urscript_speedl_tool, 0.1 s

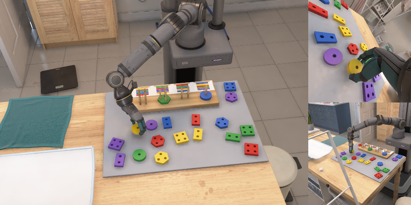R -115 1008 878, 0 100 0, 60 0 -80, 46, tips 13 10 104, 18 68 105, 3 68 105. Base. Camera 1813, -4 70 71, 100 5 0

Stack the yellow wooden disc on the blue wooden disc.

speedl(in_tool([0.224, 0.026, -0.078, 0.01, 0.03, -0.30]), a=5)
rq_move(157)
set_thumb([0.000, 0.000, 0.000])
set_index([0.000, 0.000, 0.000])
set_middle([0.000, 0.000, 0.000])
set_base([0.000, 0.000, 0.00])
